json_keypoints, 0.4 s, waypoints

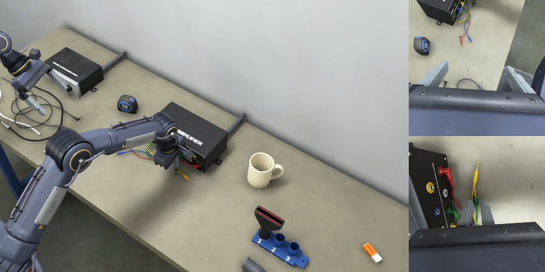R 641 -287 26, 13 -6 -99, -99 -5 -12, 14. L 503 78 236, 17 -59 -79, -96 -28 0, 110. Camera -52 -854 1233, 55 36 -76, 58 -81 3
{"right": {"points": [625.7, -280.0, 145.4, 657.6, -285.7, 28.6, 623.9, -287.5, 24.4]}, "left": {"points": [481.8, 148.6, 331.1, 440.3, 59.7, 236.3, 565.0, 96.6, 236.3]}}

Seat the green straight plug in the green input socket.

{"right": {"points": [627.1, -281.2, 132.6, 659.8, -286.7, 16.0, 626.1, -288.6, 11.6]}, "left": {"points": [481.7, 148.4, 331.2, 440.3, 59.6, 236.3, 565.0, 96.5, 236.3]}}
